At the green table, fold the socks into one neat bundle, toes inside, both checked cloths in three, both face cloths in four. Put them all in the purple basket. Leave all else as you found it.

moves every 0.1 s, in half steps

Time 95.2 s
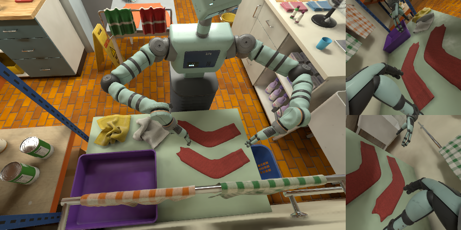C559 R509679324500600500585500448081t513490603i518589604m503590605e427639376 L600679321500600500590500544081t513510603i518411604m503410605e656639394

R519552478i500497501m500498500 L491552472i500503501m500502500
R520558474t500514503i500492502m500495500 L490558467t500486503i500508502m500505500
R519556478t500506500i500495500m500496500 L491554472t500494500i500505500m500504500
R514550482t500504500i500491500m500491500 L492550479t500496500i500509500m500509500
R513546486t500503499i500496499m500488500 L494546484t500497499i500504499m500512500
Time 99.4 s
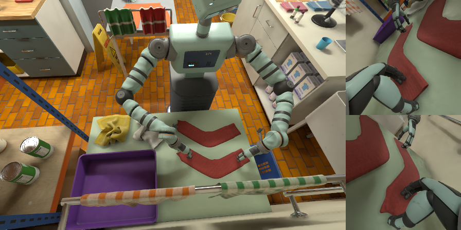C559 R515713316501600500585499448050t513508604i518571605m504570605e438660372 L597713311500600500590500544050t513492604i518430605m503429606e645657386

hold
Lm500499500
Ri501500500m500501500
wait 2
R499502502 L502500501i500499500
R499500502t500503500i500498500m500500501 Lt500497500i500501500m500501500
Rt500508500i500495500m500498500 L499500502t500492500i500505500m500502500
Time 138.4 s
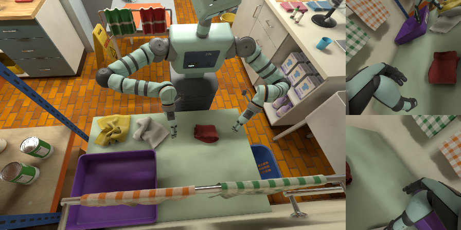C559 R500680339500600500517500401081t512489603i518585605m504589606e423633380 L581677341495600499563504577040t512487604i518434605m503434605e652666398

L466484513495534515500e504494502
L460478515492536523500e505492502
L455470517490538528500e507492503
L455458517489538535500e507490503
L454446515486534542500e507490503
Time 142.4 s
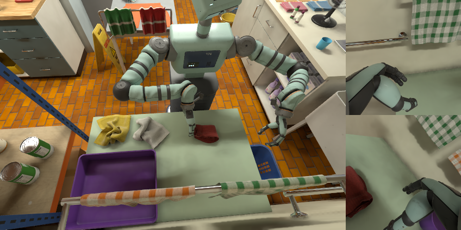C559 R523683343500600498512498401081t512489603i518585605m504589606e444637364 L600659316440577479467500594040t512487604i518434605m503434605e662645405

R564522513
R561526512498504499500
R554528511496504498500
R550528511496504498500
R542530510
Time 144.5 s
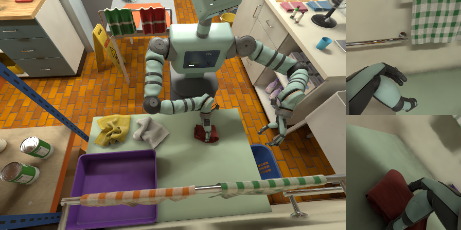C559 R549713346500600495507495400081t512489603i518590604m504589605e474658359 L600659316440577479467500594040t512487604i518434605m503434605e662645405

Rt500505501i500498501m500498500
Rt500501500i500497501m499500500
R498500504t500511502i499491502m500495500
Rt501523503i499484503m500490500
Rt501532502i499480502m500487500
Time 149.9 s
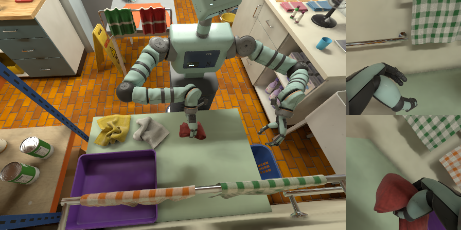C559 R522679332500599489503489401016t512526604i517554605m503554605e448636361 L600659316440577479467500594040t512487604i518434605m503434605e662645405

R450486474496502500500
R449486473496502500500
R445488471494502499500
R444490469494504499500
R442494468
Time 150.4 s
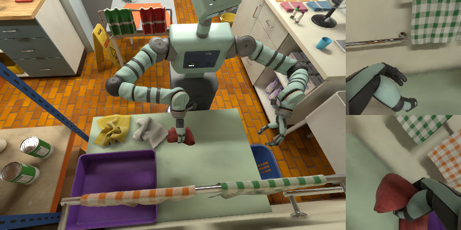C559 R508676323500599484500484401016t512526604i517554605m503554605e435635369 L600659316440577479467500594040t512487604i518434605m503434605e662646405

R444496469496502500500
R464496482
hold
hold
hold
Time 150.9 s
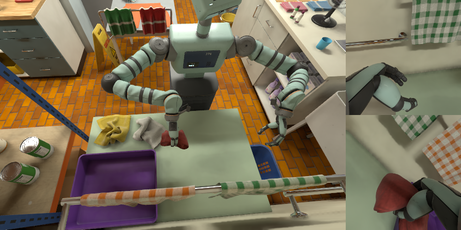C559 R501676319500599483500483401016t512526604i517554605m503554605e430635373 L600659316440577479467500594040t512487604i518434605m503434605e662645405

hold
R499500502
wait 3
R470498480498500499500
R440500458496498500500
R432502452
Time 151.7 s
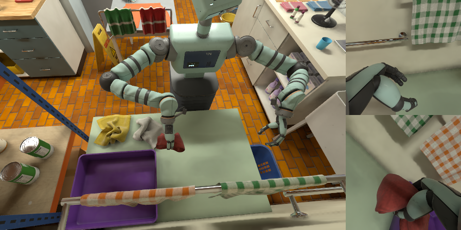C559 R495676314500598482500482402016t512526604i517554605m503554605e426635376 L600659316440577479467500594040t512487604i518434605m503434605e662645405

R434502451496500500500
R438502453496500500500
R441504454496500500500
R444504453494500499500
R449506453
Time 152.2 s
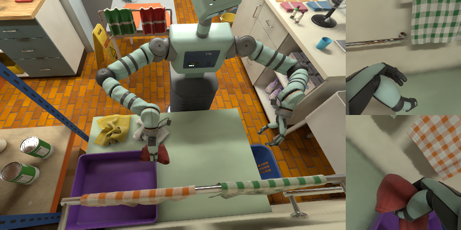C559 R478677300500598478501478402015t512526604i517554605m503554605e421635382 L600659316440577479467500594040t512487604i518434605m503434605e662645405

R454506456496498500500
R460506456494498499500
R465506456
R468508458496500500500
R472510455
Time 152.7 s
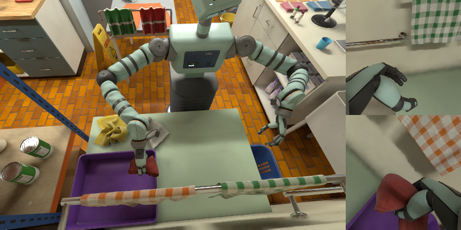C559 R467680287501597475502475403015t512526604i517554605m503554605e422638381 L600659316440577479467500594040t512487604i518434605m503434605e662645405

R476512455
R479514454497500501500
R480518452e526510476
R482522452498498499500
R484524453
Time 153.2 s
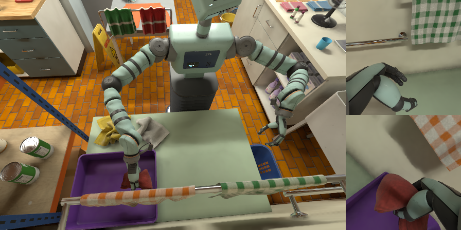C559 R460685273501597474503474403015t512526604i517554605m503554605e429641374 L600659316440577479467500594040t512487604i518434605m503434605e662646405

R485528456497500501500
R488528462
R492528468497500501500
R497528472
R499530478498500499500
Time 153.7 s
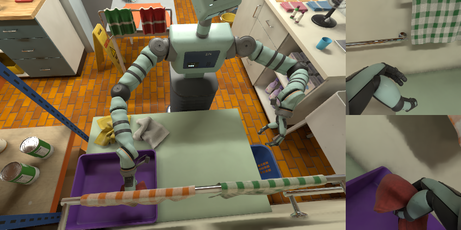C559 R457693262501596473503473404015t512526604i517554605m503554605e439647367 L600659316440577479467500594040t512487604i518434605m503434605e663646405

R502532481
R503532484
R502534486
R501536487
R500536489
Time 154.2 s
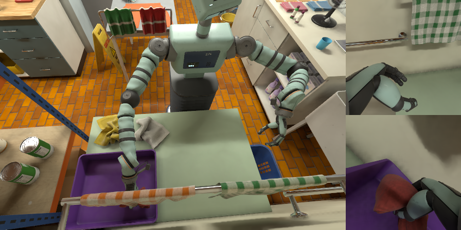C559 R457703257501596473503473404015t512526604i517554605m503554605e449653363 L600659316440577479467500594040t512487604i518434605m503434605e663646405

R499538493
R499538497
R500524500
hold
hold
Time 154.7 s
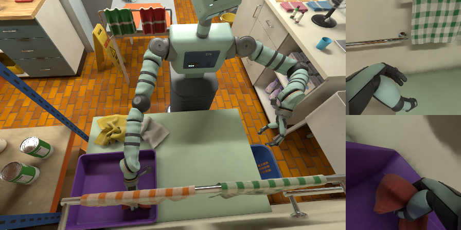C559 R457711256501596473503473404015t512526604i517554605m503554605e461656360 L600659316440577479467500594040t512487604i518434605m503434605e663646405

R500498504
hold
hold
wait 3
Rt500499500i500501500
Rt500496500i500504500m500504500
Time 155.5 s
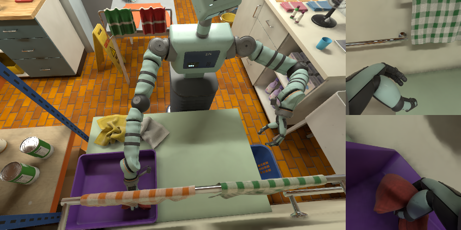C559 R457711256501596473503473404016t512525604i517555605m503554605e460656361 L600659316440577479467500594040t512487604i518434605m503434605e663646405

R499496502t500492500i500507500m500507500
Rt501492500i500507500m500508500
R500498504t501493500
Rt500497500
hold
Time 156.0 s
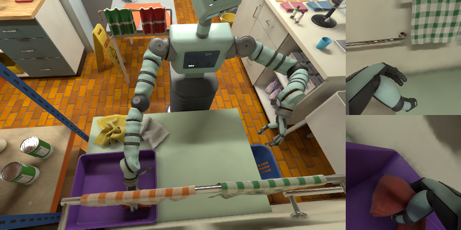C559 R457711256501596473503473404034t513516604i517563605m503562605e460656361 L600659316440577479467500594040t512487604i518434605m503434605e663646405

hold
Rt500497500i500503500m500503500
hold
hold
hold
R500496504t500497500i500503500m500503500
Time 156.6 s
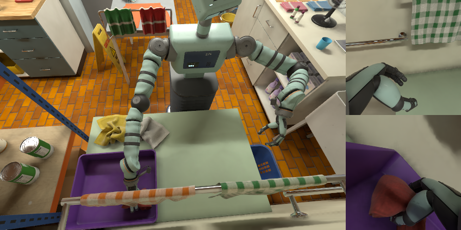C559 R457710256501596473503473404039t512513604i517565605m503565605e460656361 L600659316440577479467500594040t512487604i518434605m503434605e663646405

hold
hold
hold
Rt500496500i500503500m500504500
hold
R498496504
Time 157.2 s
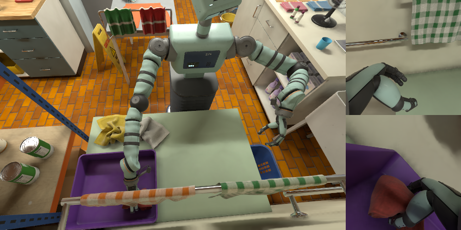C559 R457710256501596473503473404050t512508605i517570606m503571605e458656361 L600659316440577479467500594040t512487604i518434605m503434605e663646405

Rm500501500
Rt500497500i500504500m500503500
R501498503
hold
hold
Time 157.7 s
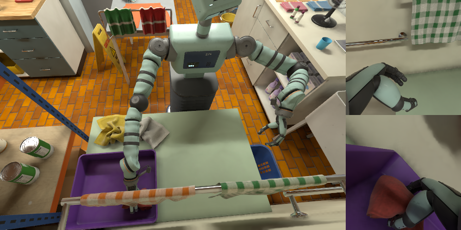C559 R457710256501596473503473404056t512505605i518574606m503574605e458656361 L600659316440577479467500594040t512487604i518434605m503434605e663646405

R500498504t501496500i500503500m500503500
hold
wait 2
Rt500495500i500503500m500504500
hold
Rt500495500
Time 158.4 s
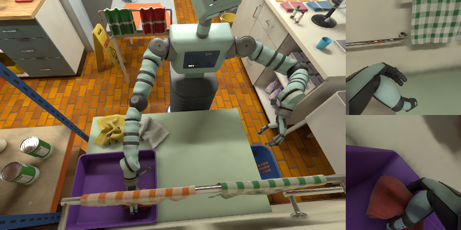C559 R457710256501596473503473404066t513500605i518579606m503579605e457656361 L600659316440577479467500594040t512487604i518434605m503434605e663646405

R500498504t500496500
Rt500493499i500504500m500503500
Rt500493499
Rt500491498i500505500m500505500
R499498502t500492498
